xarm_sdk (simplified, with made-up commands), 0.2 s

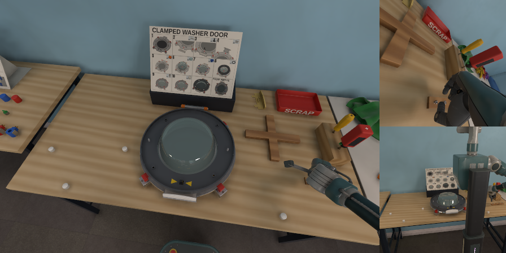R 454 -453 858, -6 -23 -97, 88 -46 6, 9, tips 17 29 106, 18 63 107, 6 43 74, -10 40 66, -21 39 59. Base. Camera 123 3 1603, 57 8 -82, 13 -99 0
arm.set_servo_cartesian([453.7, -453.2, 857.9, 176.6, 13.5, 61.6])
arm.set_gripper_position(77)
arm.move_thumb(17.4, 29.3, 105.9)
arm.move_index(17.9, 62.8, 107.0)
arm.move_middle(6.0, 43.2, 73.5)
arm.move_ring(-9.7, 40.1, 65.7)
arm.move_little(-21.0, 38.8, 59.3)
base.move(0.0, 0.0, 0.0)

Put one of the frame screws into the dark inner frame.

arm.set_servo_cartesian([455.0, -465.2, 856.1, 176.3, 14.0, 58.5])
arm.set_gripper_position(79)
arm.move_thumb(17.0, 28.9, 105.7)
arm.move_index(17.3, 63.2, 107.2)
arm.move_middle(5.9, 43.5, 73.6)
arm.move_ring(-10.6, 40.2, 65.8)
arm.move_little(-20.8, 39.7, 59.7)
base.move(-0.1, -0.1, 0.0)
